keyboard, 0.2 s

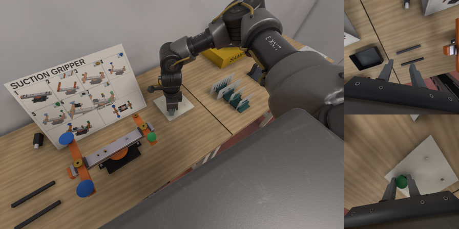R -4 634 452, 0 100 0, -10 0 100, 28. L -535 466 92, 0 100 0, 100 0 4, 43. Base. Head -30 56. Camera 1523, 0 83 56, 100 0 0

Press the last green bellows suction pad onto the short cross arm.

R> x3
